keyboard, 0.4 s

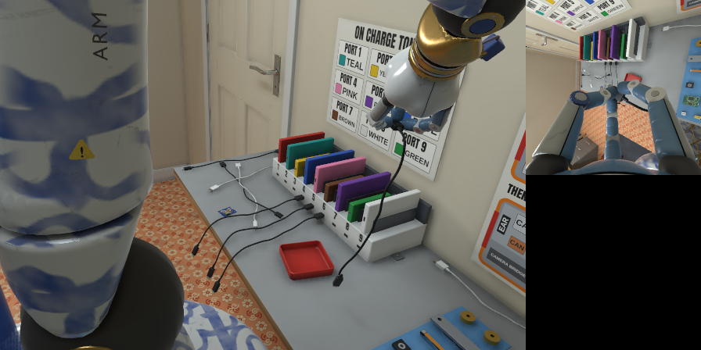R 204 190 542, 8 70 71, -8 71 -70, 7, tips 0 -3 144, 15 7 145, -14 6 145. Base. Camera 1367, 2 47 88, 100 -4 0

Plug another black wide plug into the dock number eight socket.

> a88 f9 w31 q3 x7
